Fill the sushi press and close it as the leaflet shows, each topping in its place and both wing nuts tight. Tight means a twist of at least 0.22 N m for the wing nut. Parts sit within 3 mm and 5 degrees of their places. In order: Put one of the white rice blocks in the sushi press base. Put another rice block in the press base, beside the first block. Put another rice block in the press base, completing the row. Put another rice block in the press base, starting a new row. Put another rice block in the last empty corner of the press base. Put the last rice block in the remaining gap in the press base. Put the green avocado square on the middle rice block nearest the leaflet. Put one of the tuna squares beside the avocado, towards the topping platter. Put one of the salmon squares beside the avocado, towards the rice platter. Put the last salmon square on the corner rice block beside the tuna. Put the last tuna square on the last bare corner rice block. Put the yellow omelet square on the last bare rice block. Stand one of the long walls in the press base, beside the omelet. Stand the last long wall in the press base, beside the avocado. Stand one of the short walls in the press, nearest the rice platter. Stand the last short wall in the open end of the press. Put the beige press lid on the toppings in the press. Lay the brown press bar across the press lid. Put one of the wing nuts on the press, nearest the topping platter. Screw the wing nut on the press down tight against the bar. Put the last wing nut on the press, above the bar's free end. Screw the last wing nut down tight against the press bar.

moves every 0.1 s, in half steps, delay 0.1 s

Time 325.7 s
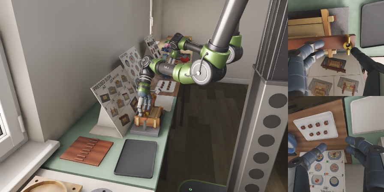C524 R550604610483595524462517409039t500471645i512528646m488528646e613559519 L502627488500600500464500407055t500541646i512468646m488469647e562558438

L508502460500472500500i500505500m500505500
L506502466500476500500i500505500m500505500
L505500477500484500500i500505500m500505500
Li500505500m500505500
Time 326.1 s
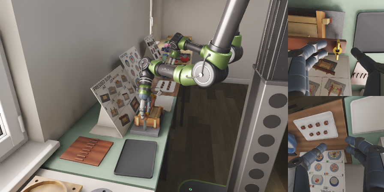C524 R550604610483595524462517409039t500471645i512528646m488528646e613559519 L503627483500600500477500403049t500541645i512474646m488475647e563558435

Li500505500m500505500
Li500504500m500505500
L501500498i500504500m500505500
Li500504500m500505500
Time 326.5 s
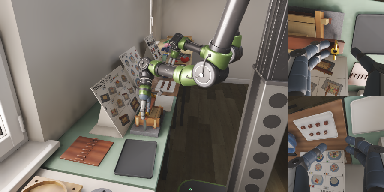C524 R550604610483595524462517409039t500471645i512528646m488528646e613559519 L503627482500600500479500402044t500541645i512479646m488480647e563558435

Li500504500m500505500
Li500504500m500505500
Li500504500m500505500
Li500504500m500505500
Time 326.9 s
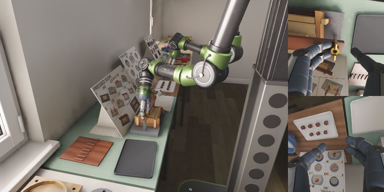C524 R550604610483595524462517409039t500471645i512528646m488528646e613559519 L503627482500600500479500402039t500541645i512484646m488486647e563558435

Li500504500m500506499
L501500498500502500500i500504500m500501499
L502500497500518500500i500505500
L502500497500538500500i500505500
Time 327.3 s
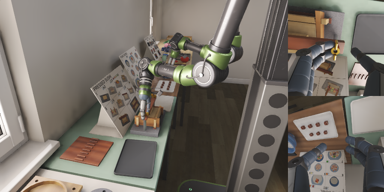C524 R550604610483595524462517409039t500471645i512528646m488528646e613559519 L503627482500600500476500403036t500541645i512488647m488487647e563558435

L501500498500558500500t500497500i500502499m500503499
L501500498500572500500t500488499i500507497m500509497
L501500498499582502500t500480496i500513493m500515494
L500500496499588502500t500476494i500518491m500517492
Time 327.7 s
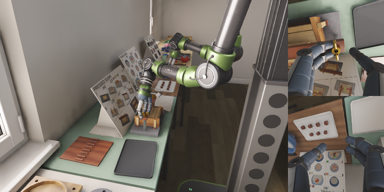C524 R550604610483595524462517409039t500471645i512528646m488528646e613559519 L503627483501600500444501417023t500530644i512489646m488492645e567559431

L500498493501594503500t500484495
L498498492501596503500t500487496i500522492m500518493
L498496492502598501500i500522492m500518494
L497496493499596502500t500491497i500522491
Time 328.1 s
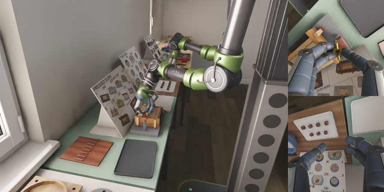C524 R551604611483595524462516409039t500471645i512528646m488528646e613559519 L504627484501600500411501455006t500518641i512492646m488498644e573560424

L495498492499592502500t500489497i500524490m500517493
L494500494501588503500t500487496i500524489
L493500493501580503500i500525488
L491500495501570503500
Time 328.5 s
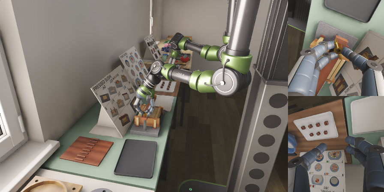C524 R551604610483595524462516409039t500471645i512528646m488528646e613559519 L504627483501600500400501502005t500519642i512492648m488501645e577560419

L491500495502548504500t500486495i500526487
Lm500513493
Li500526487
L489502495501506503500
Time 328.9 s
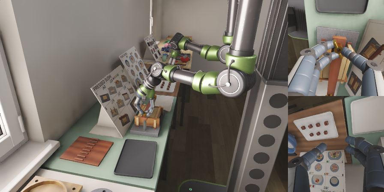C524 R551604610483595524462516409039t500471645i512528646m488528646e613559519 L504627483501600500402501521005t500519642i512491648m488502645e579560417

hold
hold
Rt500495500i500505500m500505500 Lt500490496i500521491m500509495
Rt500487500i500513500m500513500 Lt500497499i500508498m500503499
Rt500479500i500521500m500521500 Lt500501500i500499500m500499500
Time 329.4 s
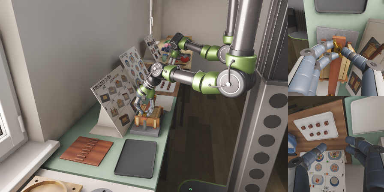C524 R551604610483595524462516409044t500469645i512530646m488530646e613559519 L504627483501600500402501522006t500519642i512490648m488502645e579560417

Rt500474500i500526500m500525500 L491502495t500502500i500499500m500498500
Rt500476501i500524500m500524500 Lt500504500i500499499m500498499
Rt500474500i500527500m500527500 Lt500505501i500499499m500498499
Lt500514502i500486497m500482499
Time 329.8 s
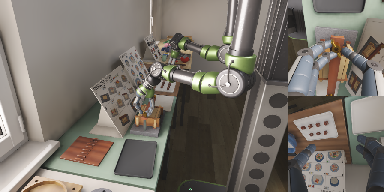C524 R550604610483595524462516409101t500440646i512558647m488558647e613559519 L503627484500600500403500523014t500522642i512485649m488497646e579560417

Rt500489499 Lt500523503i500479497m500464499
Lt500529502i500470496m500452497
Lt500530501i500470499m500459499
Lt500530500i500473500m500472500
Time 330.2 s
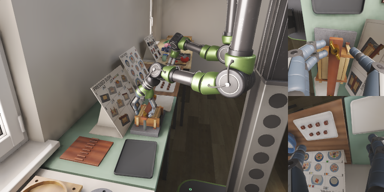C524 R550604610483595524462517409126t500425645i512574647m488574647e613559519 L503627483500600500403500523070t500547646i512461646m488460645e579560417

Lt500520501i500474501m500481502
Lt500511500i500483501m500485502
Lt500506500
Lt500503499i500493500m500492500
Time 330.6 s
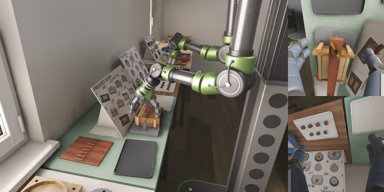C524 R550604610483595524462517409126t500425645i512574647m488574647e613559519 L503627483500600500403500523123t500572646i512431647m488433647e579560417

Lm500495500
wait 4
L501496498
L501476498
L505454496
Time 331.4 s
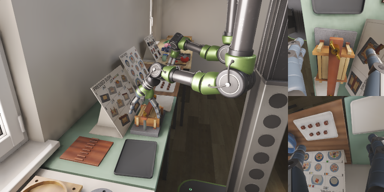C524 R550604610483595524462517409126t500425645i512574647m488574647e613559519 L503627483500600500403500523126t500575645i512426647m488426647e579560417

L525436482
L549426462
L582420435
L606418415
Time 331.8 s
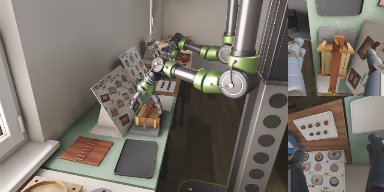C524 R550604610483595524462517409126t500425645i512574647m488574647e613559519 L507617480500600500403500523126t500575645i512426647m488426647e585559411

L619418404
L619424404
L601436419
L578452437
